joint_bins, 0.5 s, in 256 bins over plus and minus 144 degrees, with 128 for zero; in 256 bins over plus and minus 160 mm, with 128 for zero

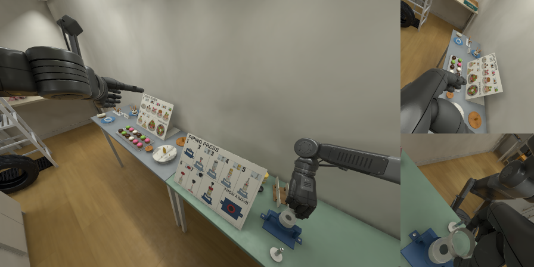R joints 99 54 -117 92 122 -95 -134, 354 -314 187, 0 0 -100, -97 23 0, 29, tips 13 16 124, 15 75 125, 6 44 72, -10 40 65, -21 39 58. L joints -7 134 23 123 -111 55 -8, 495 302 542, 83 -37 -43, -29 -93 23, 96, tips 15 12 123, 21 -106 124, 4 -106 125, -13 -107 122, -28 -104 102. Torso joints 384. Base. Head 6 36. Camera 79 10 692, 81 9 -59, 11 -99 0

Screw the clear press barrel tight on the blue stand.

128 143 129 135 132 151 163 35 129 133 127 129 123 127 128 128 124 128 128 125 129 129 126 128 128 128 128 128 128 128 255 128 128 128 128 128 128 128 128 128 128 128 128 128 128 128 129 128 128 128 128 128
